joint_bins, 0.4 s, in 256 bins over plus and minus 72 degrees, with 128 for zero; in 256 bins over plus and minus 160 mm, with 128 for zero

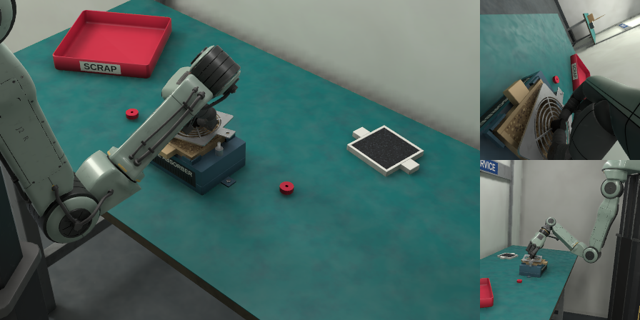R joints 44 6 118 45 -104 -94, 494 -196 93, 40 -20 -90, 48 87 2, 5, tips 22 38 127, 24 73 131, 8 52 83, -14 49 73. Torso joints 695. Base. Camera -693 -530 992, 76 16 -63, 21 -98 1

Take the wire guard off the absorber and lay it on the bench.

128 130 131 129 124 132 0 128 128 128 128 128 128 128 128 124 128 129 125 128 128 128 128
